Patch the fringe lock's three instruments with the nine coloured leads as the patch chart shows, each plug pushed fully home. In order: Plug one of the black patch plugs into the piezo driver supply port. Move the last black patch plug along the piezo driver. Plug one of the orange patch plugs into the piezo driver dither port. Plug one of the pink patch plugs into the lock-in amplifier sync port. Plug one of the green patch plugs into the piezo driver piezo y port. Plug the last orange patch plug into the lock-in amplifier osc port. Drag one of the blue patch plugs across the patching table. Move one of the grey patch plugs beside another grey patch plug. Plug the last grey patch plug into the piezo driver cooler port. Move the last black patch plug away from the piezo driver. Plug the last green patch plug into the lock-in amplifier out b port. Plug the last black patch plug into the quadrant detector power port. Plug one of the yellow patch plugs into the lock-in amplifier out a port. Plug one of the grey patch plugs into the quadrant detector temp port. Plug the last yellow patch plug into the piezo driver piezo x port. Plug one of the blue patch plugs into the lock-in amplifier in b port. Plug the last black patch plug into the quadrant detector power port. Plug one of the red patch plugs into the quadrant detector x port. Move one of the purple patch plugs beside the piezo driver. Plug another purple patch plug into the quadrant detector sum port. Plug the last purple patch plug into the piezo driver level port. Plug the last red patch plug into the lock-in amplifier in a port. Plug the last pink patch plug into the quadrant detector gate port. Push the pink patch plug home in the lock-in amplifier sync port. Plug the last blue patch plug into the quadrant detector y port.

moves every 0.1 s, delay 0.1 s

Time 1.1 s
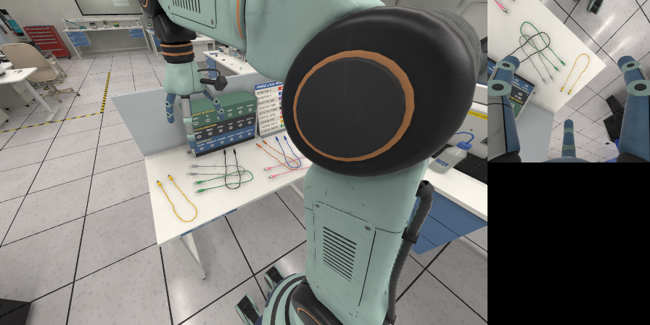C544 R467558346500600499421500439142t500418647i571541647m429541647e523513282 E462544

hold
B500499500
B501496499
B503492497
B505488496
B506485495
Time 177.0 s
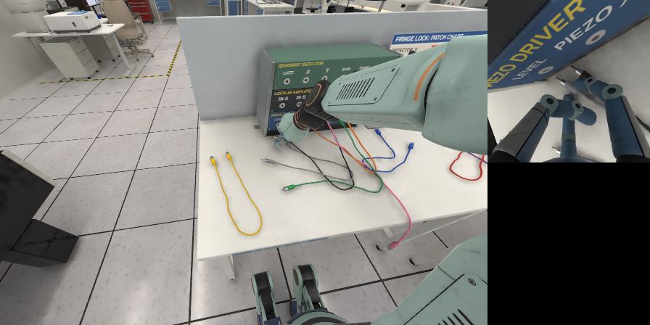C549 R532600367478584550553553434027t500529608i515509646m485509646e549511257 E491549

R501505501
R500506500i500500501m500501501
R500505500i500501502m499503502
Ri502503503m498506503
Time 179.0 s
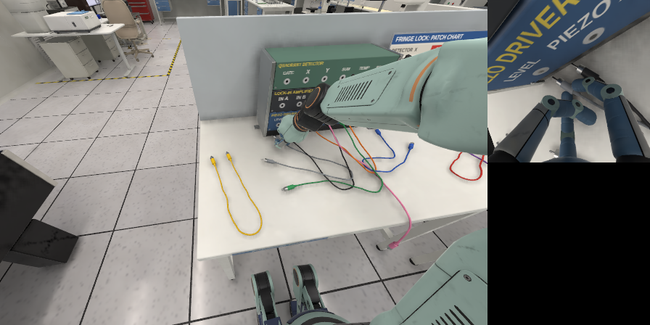C549 R533602368478584550553553434020t500529608i513506644m490502644e549511258 E491549

hold
hold
Ri484493491m517494489
hold
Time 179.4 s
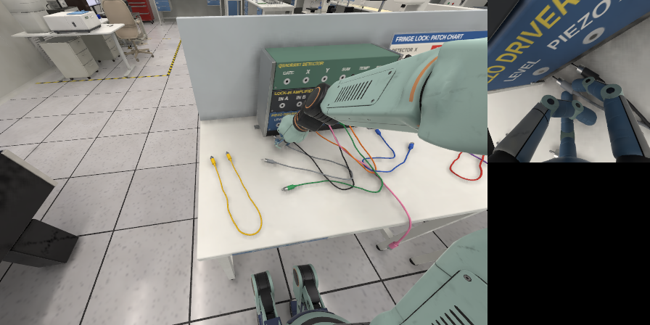C549 R533602367478584550553553434020t500529608i513506644m490502644e549511258 E491549

Rm517495490
Rm516499491
Rm515500492
hold
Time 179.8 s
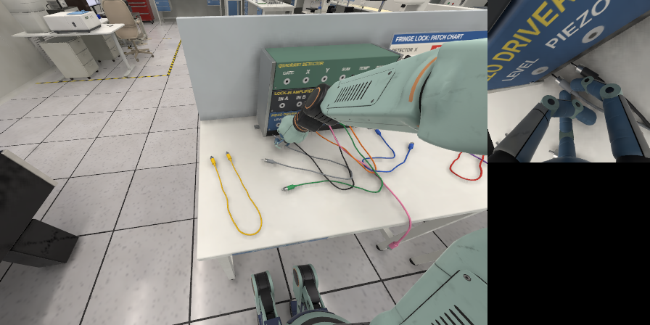C549 R533602367478584550553553434019t500529608i513504644m491499643e549511258 E491549

Rm515500493
hold
hold
R500499499
R501497496
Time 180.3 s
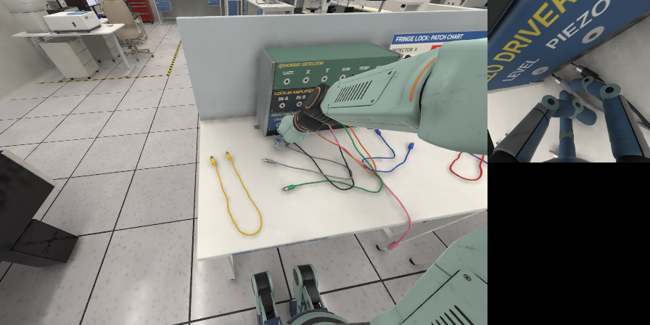C549 R533602367478584550553553434019t500529608i513504644m491499643e549511258 E491549

R501496494
R501495492
R501493490
R501491486500499500500
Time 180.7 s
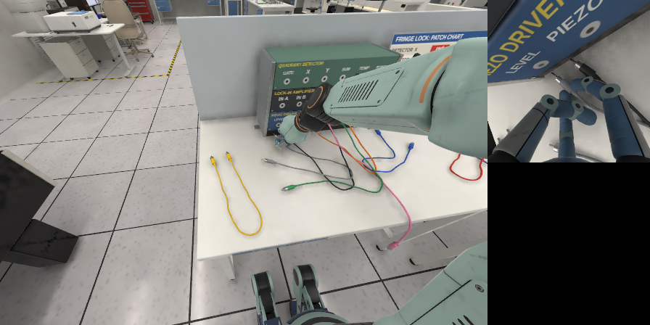C549 R533600364478584550553553434019t500529608i513504644m491499643e549510253 E491549

R495485477500497500500
R485479471500494500500
R466487482500489500500
R450499500499484500500
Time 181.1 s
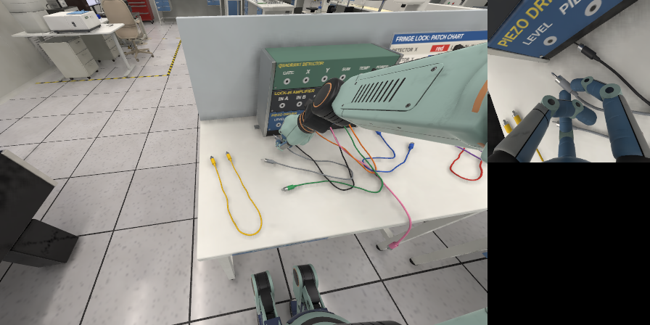C549 R528593355475583549557554438019t500529608i513504644m491499643e550508244 E491549

R447510510499483500500
R453515509500485501500
R470519505500491501500
R488519503
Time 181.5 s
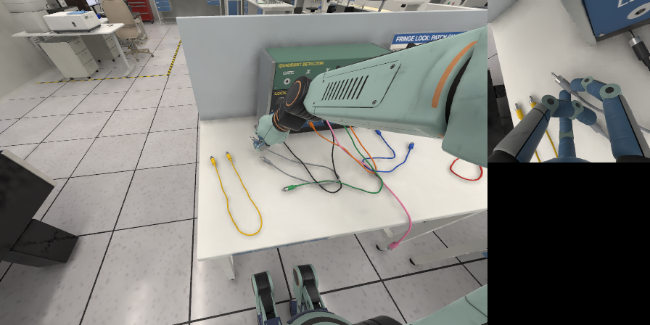C549 R508597357465584542570553452019t500529608i513504644m491499643e548510254 E491549

R497513501500499501500
hold
hold
hold
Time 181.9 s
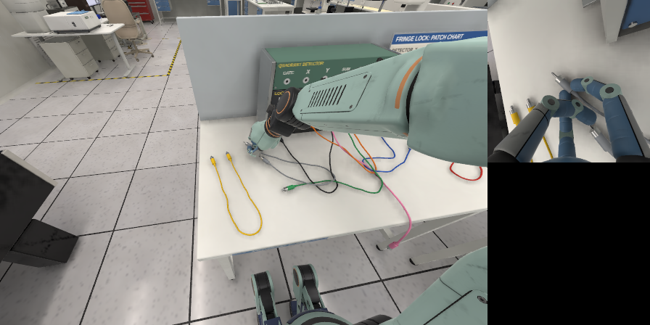C549 R506602358464584541570553453019t500529608i513504644m491499643e548510256 E491549

Ri499501498m498503500
Ri508504499m492504499
Rm492505499
Ri508504498m492505499
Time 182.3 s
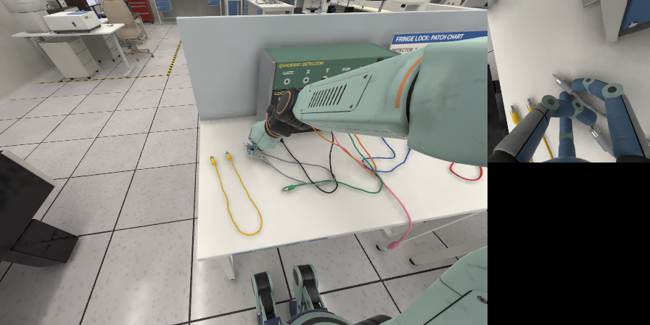C549 R506602358464584541570553453025t500529608i517507643m486502642e548510256 E491549

Ri502502501m494506502
Ri497501503m499505504
Ri494499502m506505503
Ri496499502m511505501
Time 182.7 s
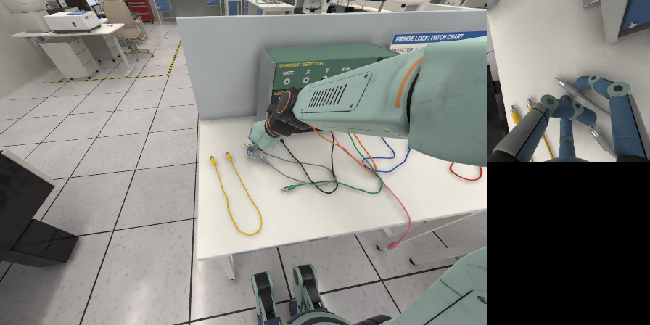C549 R506601358464584541570554453029t500529608i518509645m483504644e548510256 E491549

Ri494499502m513507501
Ri498500501m509508501
Ri498501502m501508504
Rm493509504
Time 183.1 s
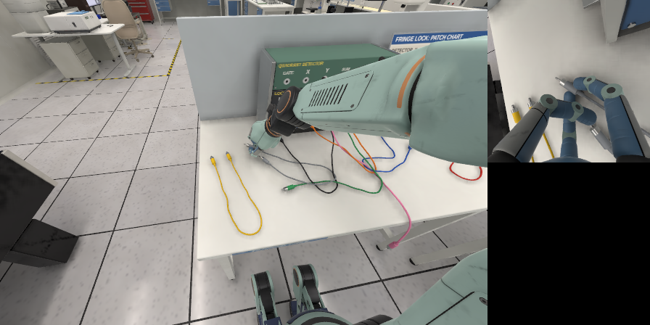C549 R506601358464584541570554453022t500529608i516507647m492507645e548510256 E491549

R500501501i497502500m486509505
R501492500i496503498m487505503
R502481497i497503496m487502501
R504477494500500501500i500500498m488499499
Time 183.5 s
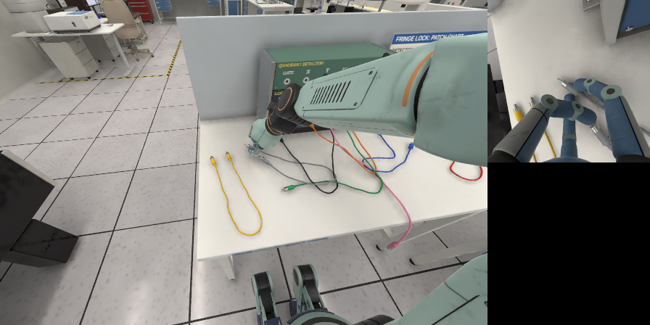C549 R507597357464584541570553453029t500529608i513510645m481511648e549510253 E491549

R503487495i502499501m500498499
R501496498500500501500m505499500
Rm508499500
Rm506499500
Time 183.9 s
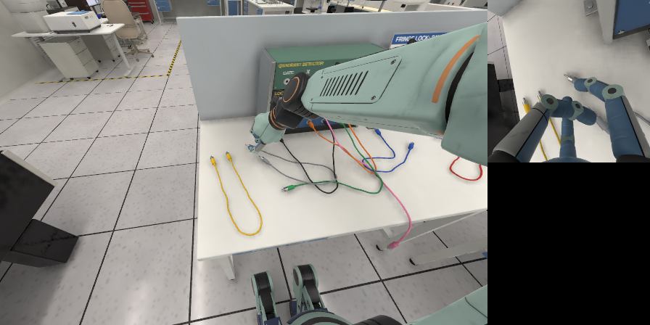C549 R507593356463583541569554453029t500529608i515509646m481509647e549509251 E491549

hold
R503491496500500501500m502500500
R507479490499500503500
R514483478499501508500
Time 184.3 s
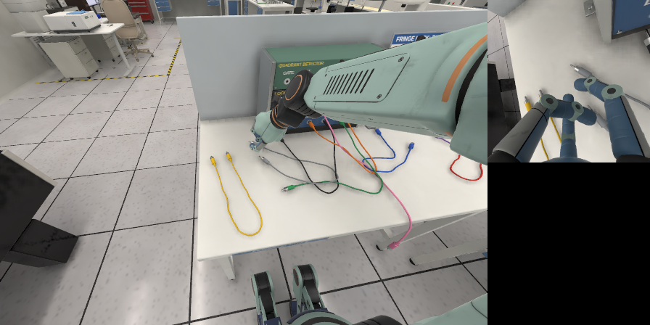C549 R509589354461583541568556452027t500529608i515509646m485508647e550508247 E491549

R520499467500502513500
R523508462503504514500
R523511461506507513500
R519510467507508510500
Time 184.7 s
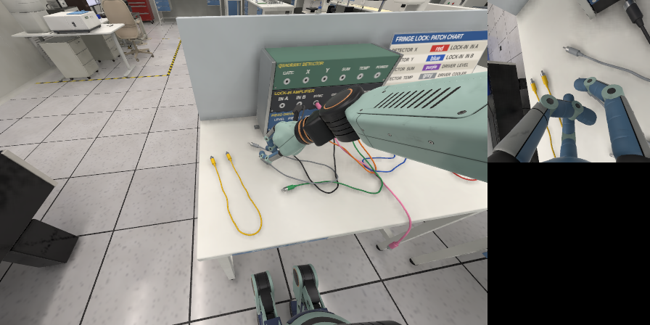C549 R518590338449571548552570452027t500529608i515509646m485508647e549506231 E491549

R515508475507508507500
R509506486504505503500
R503503494501502501500
hold
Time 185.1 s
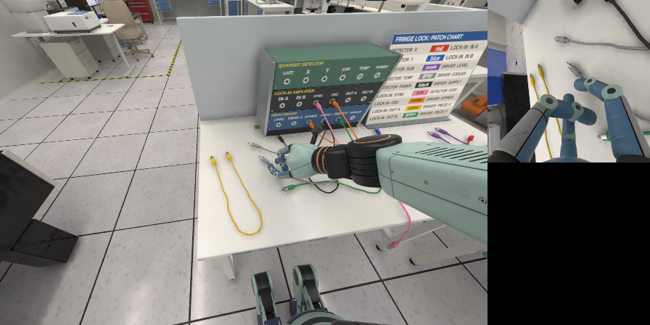C549 R522592331448564557544577453027t500529608i515509646m485508647e547507222 E491549

hold
R497504508
R494509516
R493514520
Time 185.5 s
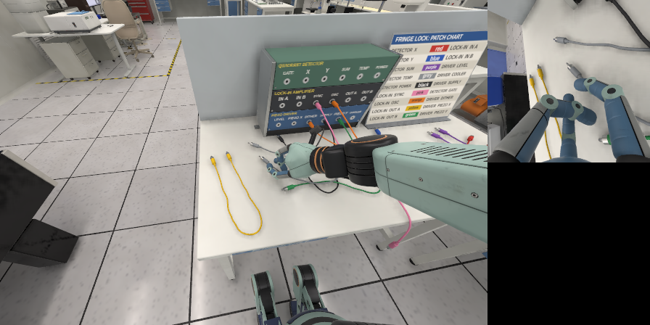C549 R521594335448565556544576452027t500529608i515509646m485508647e548507227 E491549

R494516518
R495516512500501500500
R497514505
R499509501
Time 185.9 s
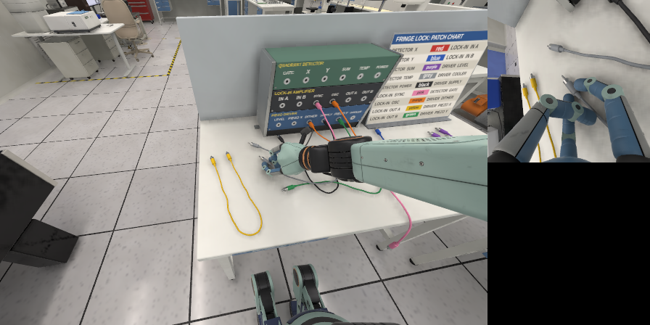C549 R518601340449565556543576452024t500529608i514507646m486506646e549507236 E491549

Ri501503502m499504501
Ri501507503m499508502
Ri502510504m498513502
Ri503514504m498516503
Ri501514504m500517503
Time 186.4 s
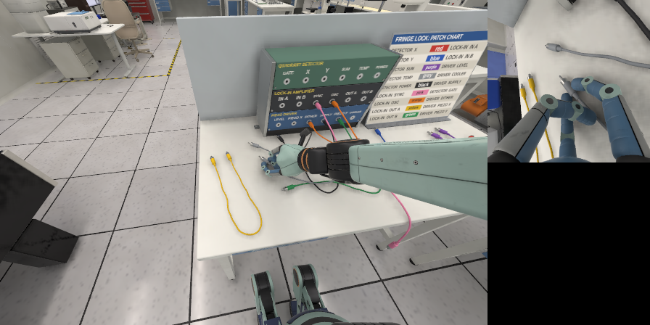C549 R519601340449564557543576452024t500529608i514506646m485506646e549507236 E491549

Ri482496491m518497491
Ri482495490
Rm516496492
Ri486500493m513501495
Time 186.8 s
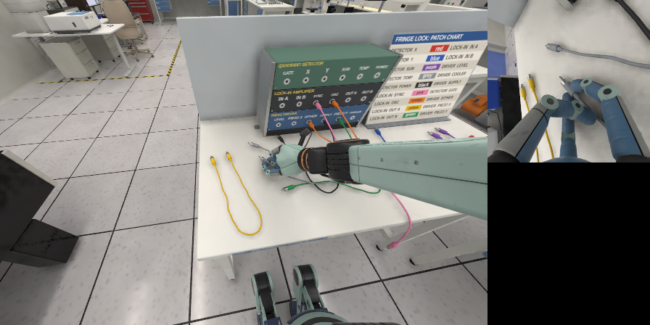C549 R519601340449565557543576452019t500529608i511504645m488504644e549507236 E491549

Ri487501494
hold
hold
hold
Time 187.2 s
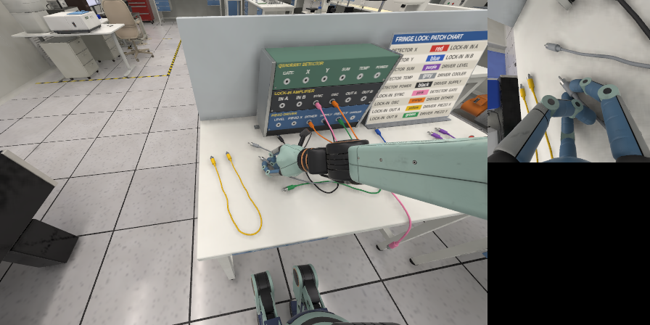C549 R519602340449565556543576452019t500529609i511504644m488504644e549507237 E491549

hold
R500499500
R500496500
R500493500
R500491500
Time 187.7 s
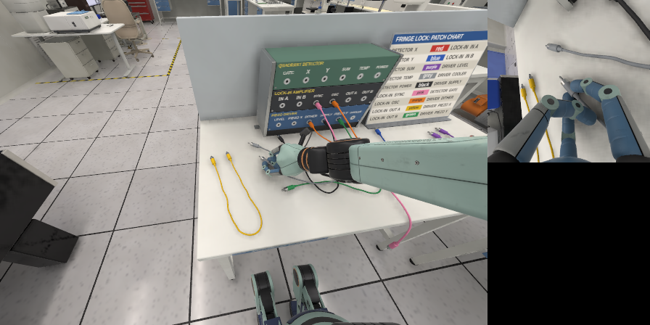C549 R519600340449565556543576452020t500529608i511505645m488506645e549507235 E491549

R500488500
R503484501500499501500
R513473504501498502500
R525463507502497502500
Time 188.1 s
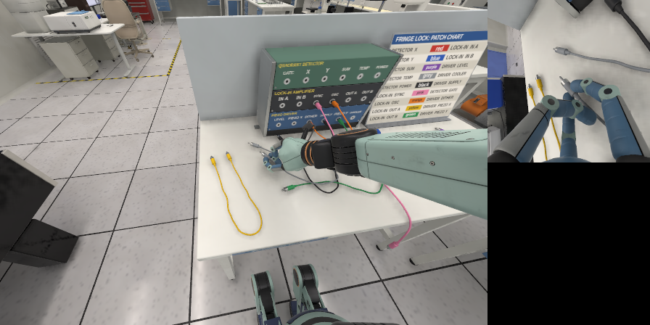C549 R521592341447564556543577453020t500529608i511505645m488506645e548507232 E491549

R537463509503496503500
R545468512504494504500
R549471514506493504500
R550471515507493504500
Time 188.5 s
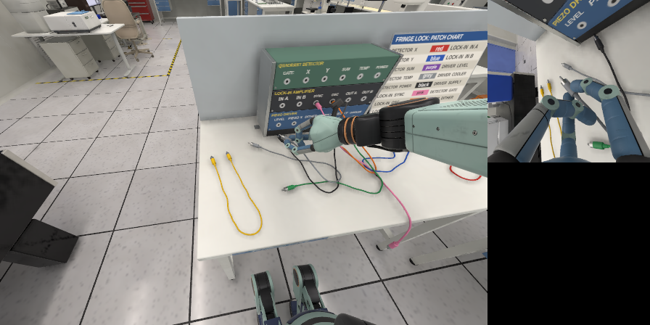C549 R539577345440557555542582461020t500529608i511505645m488507645e543507238 E491549

R550471514507494503500
R550472514508494503500
R550472515509493502500
R549472515509493502500
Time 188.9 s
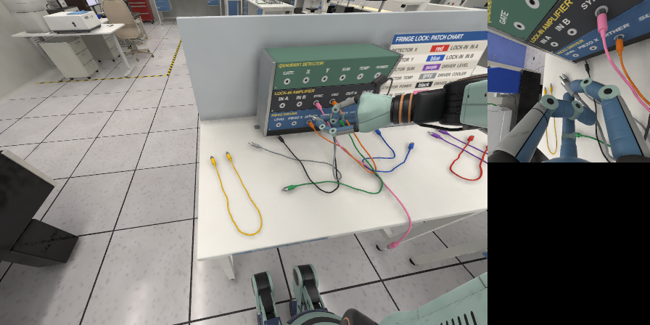C549 R560564351432549555542587475020t500529608i511505645m488507645e549509252 E491549

R550473515509493501500
R550478514508496501500
R549494514502508500500
R547512513495520499500
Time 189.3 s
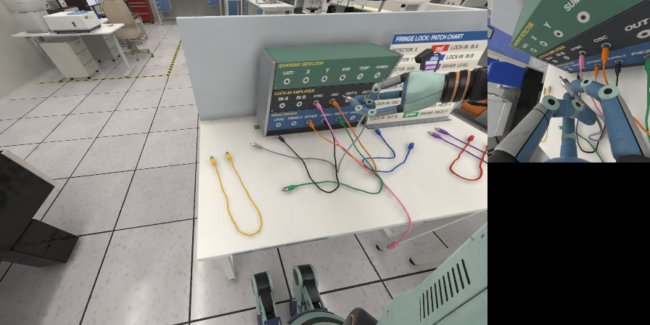C549 R582556357431544558542589482020t500529608i511505645m488507645e561513263 E491549

R538527511489528499500
R532537510487533500500
R529541510487536499500
R527542511488535498500
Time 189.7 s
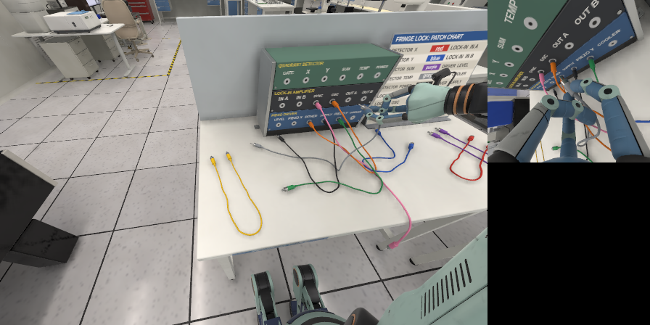C549 R598570362461556573527583451020t500529608i511505645m488507645e559512261 E491549

R522543517491530498500
R515542522494522498500
R506535522496513499500
R500523518
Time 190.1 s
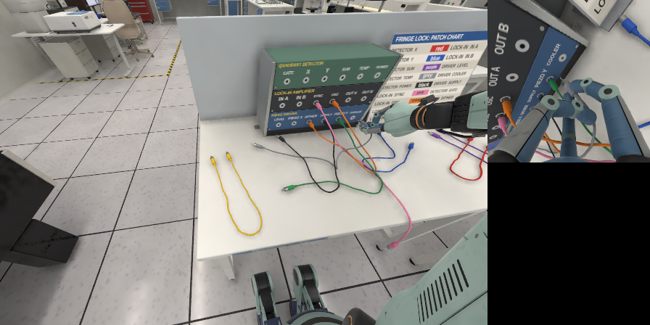C549 R605587370486564575510577436020t500529608i511505645m488507645e559513264 E491549

R499512511500502499500
hold
R499501500
hold
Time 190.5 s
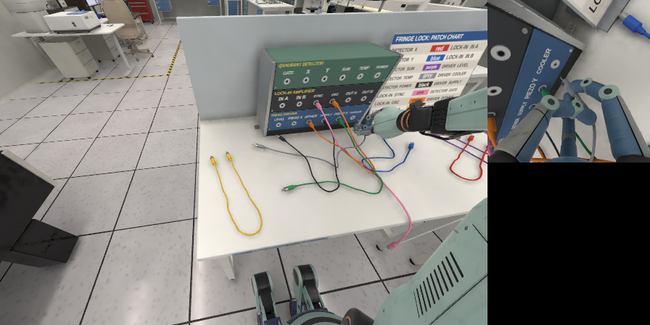C549 R605590373488565575510576436020t500529608i511505645m488507645e560514266 E491549

hold
hold
Ri493497499m506496500
Ri484492490m516491490
Ri484492489
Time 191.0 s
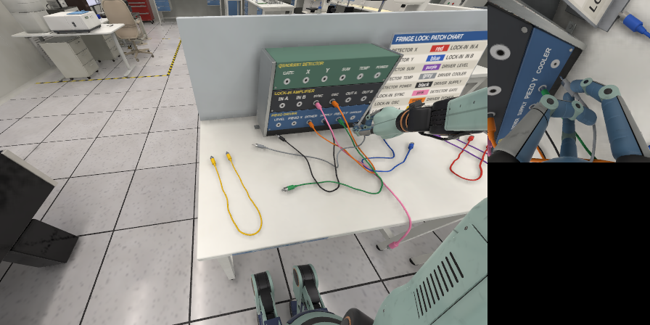C549 R605590373488565576510576436021t500529608i511505645m488506646e560514266 E491549

Ri484494489
Ri485499492m515498492
Ri486501494m514500493
hold
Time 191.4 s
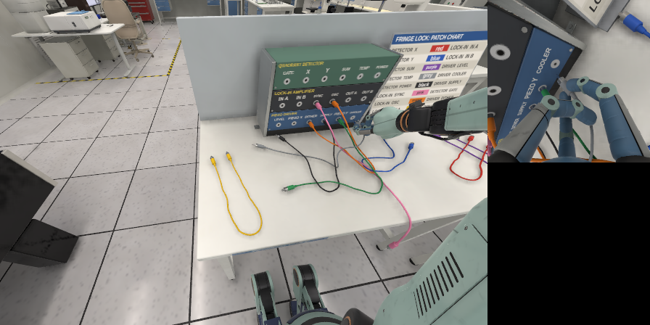C549 R605590373488565576510576436018t500529608i510499643m488500644e560514266 E491549

hold
hold
R503501504499501500500
R505502508499502500500
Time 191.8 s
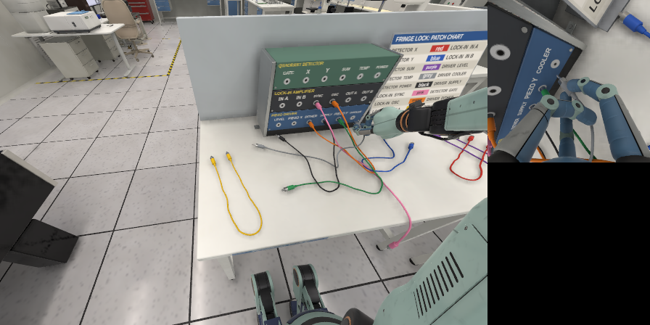C549 R605590373488565575510576436018t500529608i510500643m488502644e561514266 E491549

R504502509499502500500
R501501508
R499500507
R499500505
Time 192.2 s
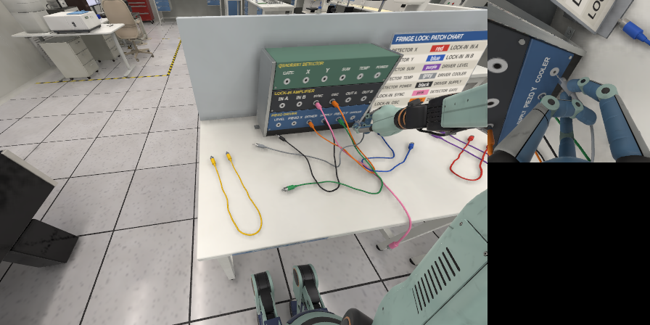C549 R607591377490566575508575435018t500529608i510500643m488502644e562515268 E491549

R500500504
R500500504
R499500507
R499501508
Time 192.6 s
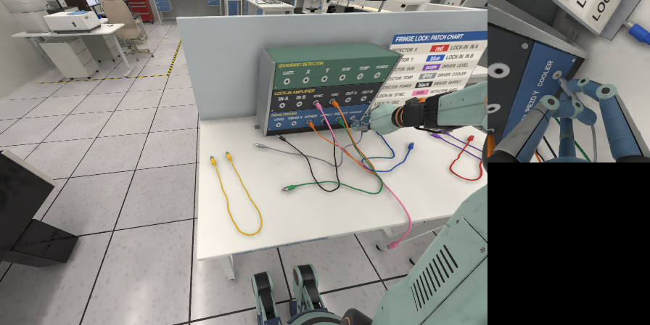C549 R606591379490566575508575435018t500529608i510501643m488502644e562516270 E491549

R499501507
hold
hold
hold
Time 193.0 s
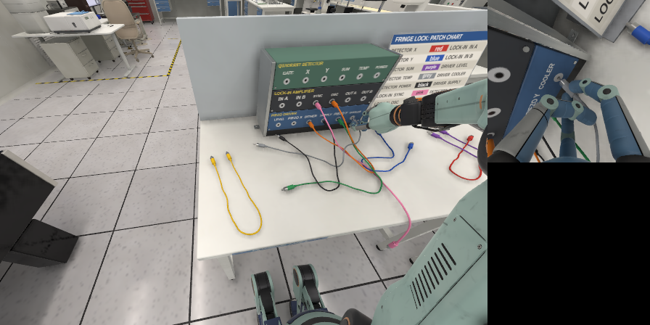C549 R606591380490566575508575435019t500529608i510504644m488505645e563516270 E491549

hold
hold
Ri484493489m517493490
hold
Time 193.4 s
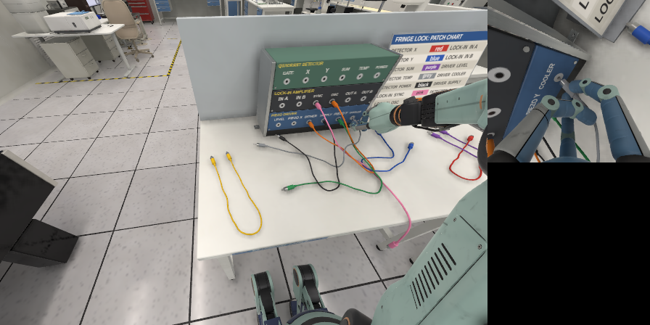C549 R606591380490566575508575435019t500529608i510504644m488505645e563516270 E491549

hold
Ri485495491
hold
Ri485496492
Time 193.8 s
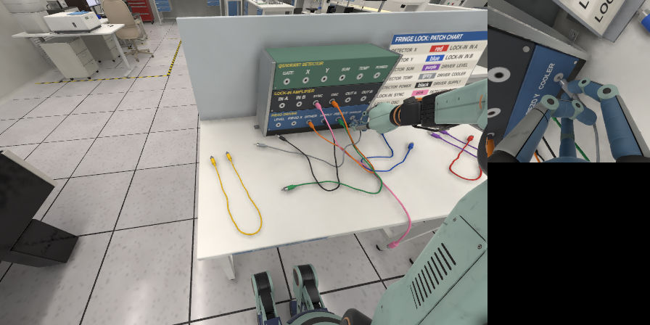C549 R606591380490566575508575435018t500529608i509502642m488503644e563516270 E491549

hold
hold
hold
hold
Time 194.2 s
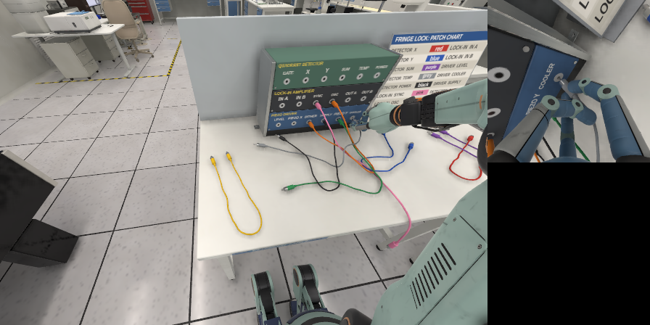C549 R606591380490566575508575435018t500529608i509502642m488504644e563516270 E491549

hold
hold
hold
R499500504
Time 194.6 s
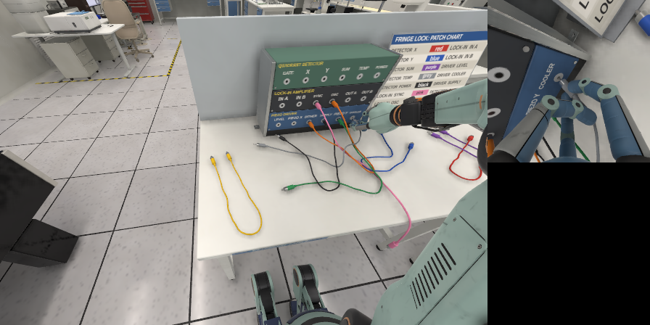C549 R606591380490566575508575435018t500529608i509502642m488504644e563516270 E491549

R500499502
R500498502
R499498505
R499499508
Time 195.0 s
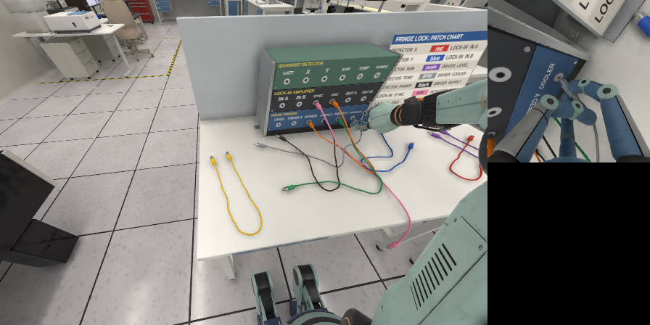C549 R606591380490566575508575435018t500529608i509502643m488503644e563516270 E491549

R499500509
R499500508
R498501507
R498501507
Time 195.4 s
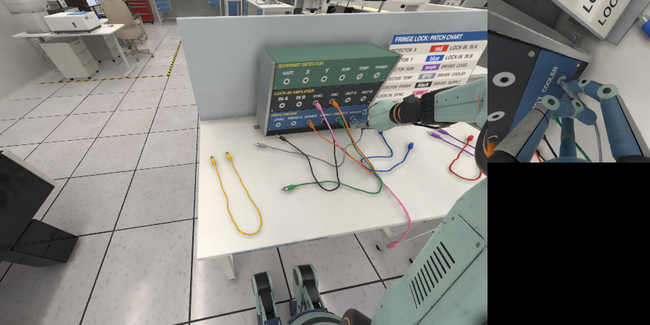C549 R606590382490566575508575435018t500529608i510502643m488504644e563517271 E491549

hold
hold
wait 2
R498500506
R498500507
